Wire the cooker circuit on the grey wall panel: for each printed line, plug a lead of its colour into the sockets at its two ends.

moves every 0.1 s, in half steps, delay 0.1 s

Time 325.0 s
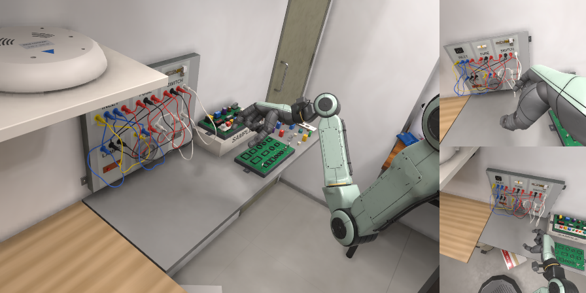C534 R539640474440573467442488581048t519510648i519602650m508552590r486548579e615662412

R522542457537478489500
R517532466528482490500
R510518482514490494500
hold
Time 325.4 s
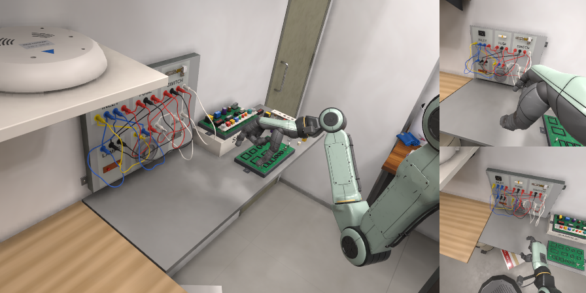C534 R545649466450584480429474566048t519510648i519602650m508552590r486548579e619665399

hold
R500500500500500500500
hold
hold
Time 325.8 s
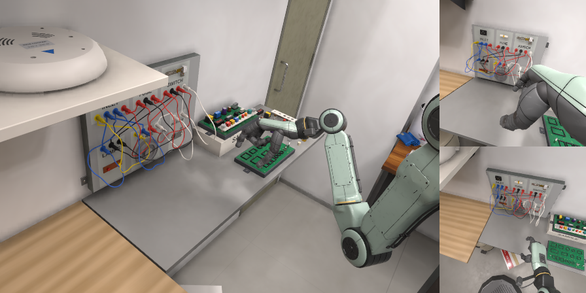C534 R545650466450584480429474565048t519510648i519602650m508552590r486548579e619665398

hold
hold
hold
hold
R500500500
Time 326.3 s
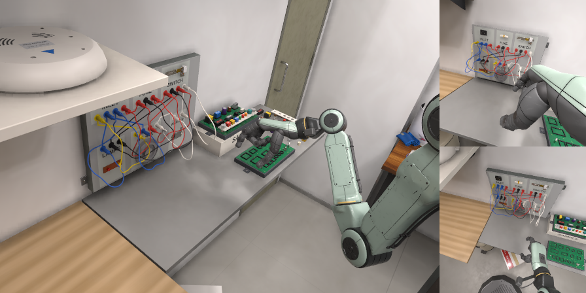C534 R545650466450584480429474565048t519510648i519602650m508552590r486548579e619665398

hold
hold
hold
hold
